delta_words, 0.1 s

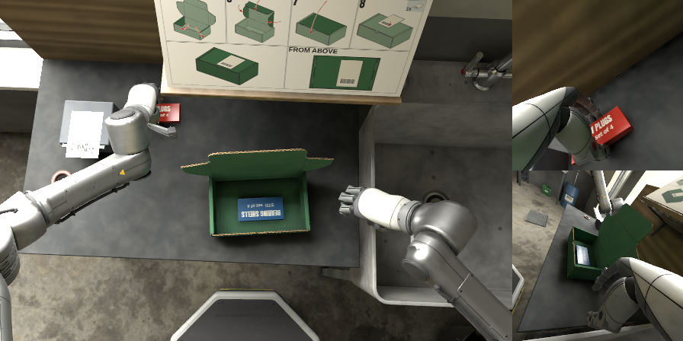R 235 964 96, -1 100 0, -86 0 51, 40, tips 14 23 134, 25 79 136, 6 79 135, -11 80 131. L -245 1058 372, 0 100 2, 3 2 -100, 43, tips 13 -18 134, 25 -77 136, 7 -77 135, -11 -78 131. Base. Camera 1079, 1 98 20, 100 -1 0

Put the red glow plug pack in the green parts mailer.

R right 0 tipaway 0 close 1t500500500i500500499 L right 1 up 15 tipaway 0 close 15t501478496i499512497m500507498r500503499
